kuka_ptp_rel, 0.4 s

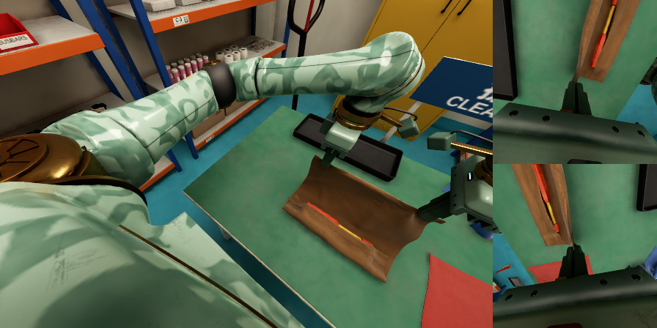R joints 102 37 -83 106 134 -120 19, 488 -153 948, -2 0 -100, 100 1 -2, 2. L joints 94 20 -73 97 135 -133 36, 488 55 948, -3 0 -100, -100 -2 3, 2. Torso joints 241. Base. Head 40 53. Camera 166 47 1266, 47 39 -80, 64 -77 0

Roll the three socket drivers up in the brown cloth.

R: PTP_REL {A1 2.71, A2 3.78, A3 -1.19, A4 11.71, A5 2.45, A6 1.89, A7 7.07}
R: GRIP(0.0)
L: PTP_REL {A1 2.45, A2 2.65, A3 -1.99, A4 10.86, A5 3.76, A6 2.77, A7 7.61}
L: GRIP(0.0)
